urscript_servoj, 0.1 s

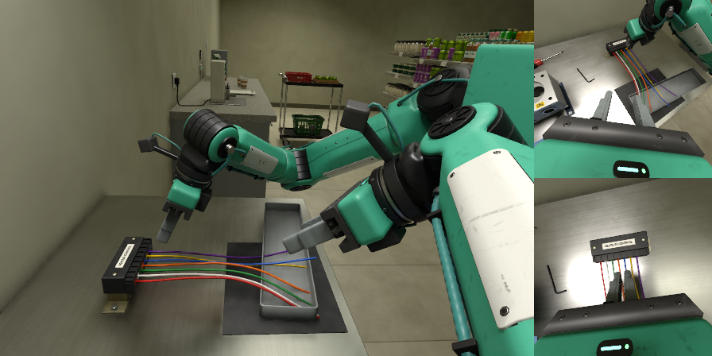R joints 40 43 -35 116 -137 100 48, 600 -280 106, 42 -3 -91, -10 -100 -1, 6. L joints 82 21 -83 140 -138 83 72, 407 -67 221, 52 -53 -67, -71 -70 0, 40. Torso joints 650. Camera 536 276 441, -20 -91 -37, -98 19 6
servoj([0.6944, 0.7482, -0.6095, 2.0189, -2.3967, 1.7516, 0.8361]) # right
rq_move(241) # right
servoj([1.4374, 0.3700, -1.4561, 2.4358, -2.4016, 1.4428, 1.2579]) # left
rq_move(163) # left
set_torso([0.650])

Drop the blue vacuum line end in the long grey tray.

servoj([0.6974, 0.7339, -0.6185, 1.9889, -2.4087, 1.7364, 0.8287]) # right
rq_move(236) # right
servoj([1.4341, 0.3739, -1.4561, 2.4377, -2.4063, 1.4386, 1.2575]) # left
